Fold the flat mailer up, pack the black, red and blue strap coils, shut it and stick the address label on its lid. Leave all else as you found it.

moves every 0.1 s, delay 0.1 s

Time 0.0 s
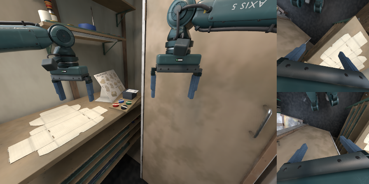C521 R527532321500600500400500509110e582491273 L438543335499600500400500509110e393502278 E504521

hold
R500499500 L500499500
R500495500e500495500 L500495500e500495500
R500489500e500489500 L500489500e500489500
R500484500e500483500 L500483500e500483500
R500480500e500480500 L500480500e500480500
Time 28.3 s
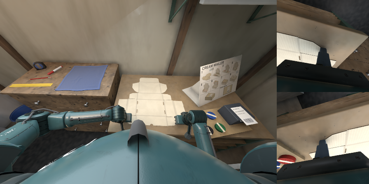C549 R566651317502595530400501505000e564616226 L478651319501595531400500503000e404586286 E500549

hold
hold
R496500495501499502500 L504500494
R496500489 L503500489500500499500
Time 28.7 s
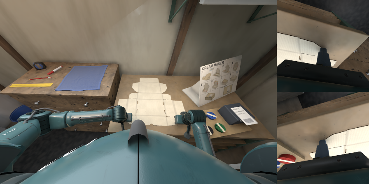C549 R566651316502595531400501504000e564616225 L478651319500595531400499503000e404587286 E500549

R496500486500499501500 L503501485
R496500487 L504501485
R496500492 L504501489
hold
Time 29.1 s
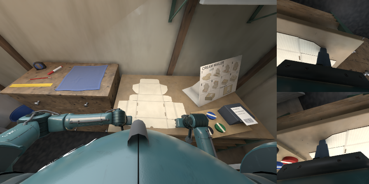C549 R566651312503595531400502504000e564615220 L478651314500595532400499503000e403588285 E500549

hold
hold
R496496501 L504497500
R495492503 L505492502
R494488503 L507487503
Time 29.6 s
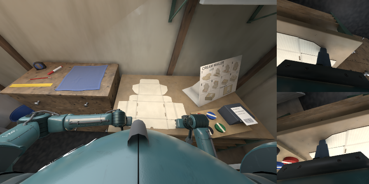C549 R566650312503595531400502504000e564615221 L477650314500595531400499503000e403587285 E500549

R493486502 L508485501
R491485502 L510484499
R489485502 L512484499
R488486501 L513486500
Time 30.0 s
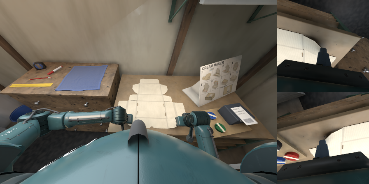C549 R564644312503595531400502504000e564615224 L479644315500595531400499503000e405586287 E500549

R490491501 L511490500
R503502500 L498501500
R515513500500500502500 L486512500500501499500e485496493
R514522499 L485523500
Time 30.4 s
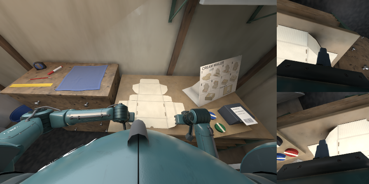C549 R564642312502595530400501503000e565615224 L480642315501595531400500503000e403585287 E500549

R506524499 L493524500
R497516500 L502516499
R493503501 L508503500
R491488501 L510489500
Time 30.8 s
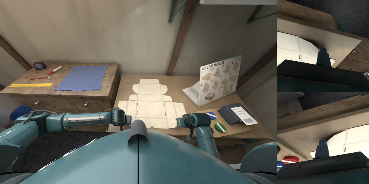C549 R566650312501595530400500504000e564615222 L478650315501595531400500504000e403587285 E500549

R488479501 L513479500
R484479501 L517478500
R481483501 L517483499
R476488501 L513491500
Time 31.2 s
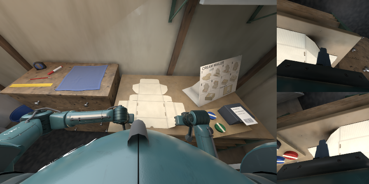C549 R562642313502595531400501504000e562616225 L482642315500595531400499504000e407587289 E500549

R470491502 L507497500
R467496502
R467500502
R471509501
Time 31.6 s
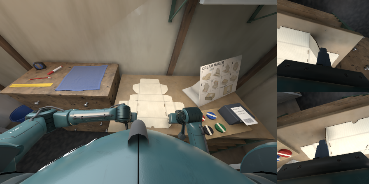C549 R549639313501595531400500504000e556616227 L484641315501595531400500504000e408587289 E500549

R477517501e494500496 L503499500
R485523500500500500500e500500493 L515496499e512500508
R492525499 L528493499
R497517499 L537496499
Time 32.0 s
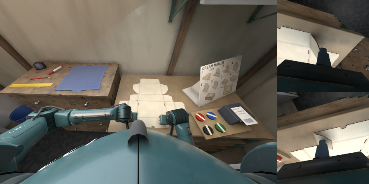C549 R541646313502595531400500504000e555616225 L488640314501595531400500504000e414587292 E500549

L537501499
L532510499
L525518500
L516524500
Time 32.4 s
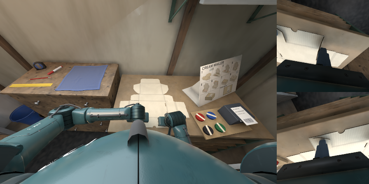C549 R540649313501595531400500504000e554616225 L502641314501595531400500504000e427591293 E500549

L509525499
L503517499e503503498
hold
hold
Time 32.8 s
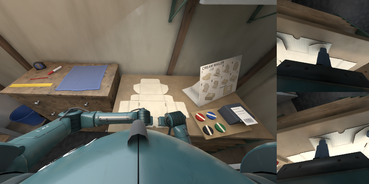C549 R541649313501595531400500504000e555616225 L506649314501595531400500504000e429593292 E500549

hold
hold
R510493500 L493489501
R523482500 L485477502
R540475502 L470472506501500500500
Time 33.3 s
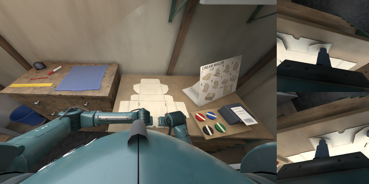C549 R543647313501595531400500504000e557616225 L504646314501595531400500504000e426591293 E500549

R548476506501500500500 L460477513502500500500
R541485526504500500500 L466489533505500500500e469483502
R527496548507500500500 L481499552507499500500e486485506
R516505562509500500500 L490505563509499500500e499489508
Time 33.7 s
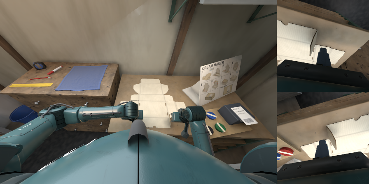C549 R560639320501594534400500504000e564617234 L491639323501593536400500504000e415585294 E500549

R510507566510499499500 L493506565510500500500e504492508
R507507566510499499500 L494506564510500500500e508493509
R506507566510500499500 L494506563510500499500e511494509
R506508566511500500500 L494506563510499499500e514496508
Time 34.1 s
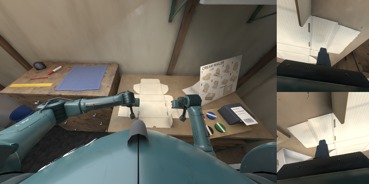C549 R565641348501589546400500503000e565615252 L488641350501588548400500503000e418582298 E500549

R506507566511499500500 L493506564510499500500e519497509
R506507565510499499500 L493506563510500500500e523497510
R506507566510499499500 L494506563510500500500e528496510
R505507563510499500500 L494506559510500500500e533496509
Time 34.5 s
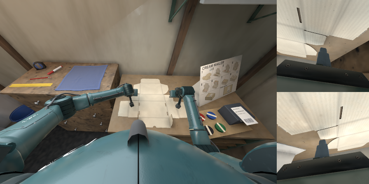C549 R568644375501581558400500502000e565609270 L486644377501581559400500502000e427580302 E500549

R504507555509499500500 L496505552509500499500
R503509541507500500500 L497508539506500499500
R501512526505500499500 L498511524504500500500
R499513512 L499512510
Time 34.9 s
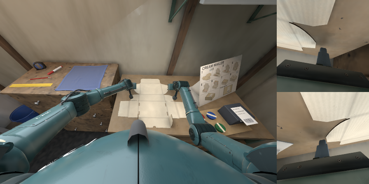C549 R571647396501574567400499502000e565600284 L484647397501574567400500502000e441579304 E500549

R499511504 L501511502
R500508500 L501507499
hold
hold
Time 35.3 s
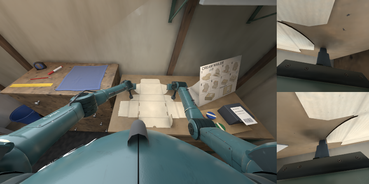C548 R571649398502573569400500502000e564599286 L484650399501573568400500502000e445580304 E500549

R493504500 L508502500
R487501500 L514500500
R486500501 L514500500
hold
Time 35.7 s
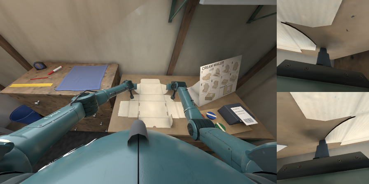C549 R568649398502573568400500502000e563600285 L487650398501573568400500502000e448580303 E500549

R497500500
hold
hold
R496497500 L504497498
R495493501 L505493496
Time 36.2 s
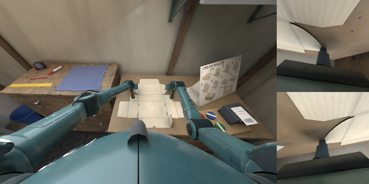C549 R567649398502573568400501502000e563600285 L487650398501573568400500501000e447580303 E500549

R494489501 L507489497
R493487501 L508487499
R491487500 L511486500
R489487500 L512485500
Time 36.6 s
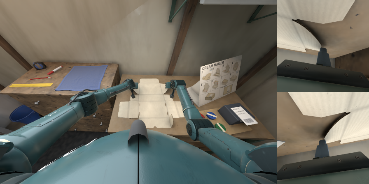C549 R567644398503573568400501503000e562600285 L488646397500573568400499501000e444579304 E500549

R487488500 L514486499
R490491500 L511489499
R501500500500498501500 L499498499500500498500
R513509500500497501500 L488508499500499499500
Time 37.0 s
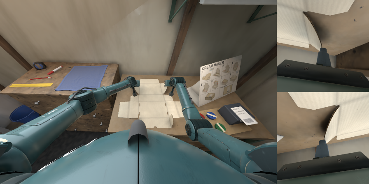C549 R564640398502573568400501502000e562600285 L490641397500573568400499501000e443578305 E500549

R514519499 L487519499
R505523499 L494523500
R497516499 L502515500
R492503500 L507503500
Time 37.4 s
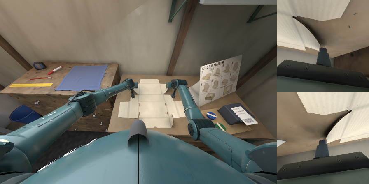C549 R568647398500573568400500500000e563599285 L487648397500573568400500500000e446580303 E500549

R491490500 L509490500e501494504
R489483500 L511483500
R486483500 L515482500500500499500
R485486500 L518484500
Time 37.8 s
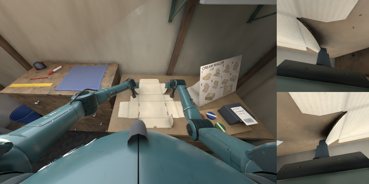C549 R565642398501573568400501500000e562600285 L490644397499573568400499500000e446578305 E500549

R489493500 L524487499
L529491498500501498500
R497502500 L534497497500501494500
L533502496500500489500
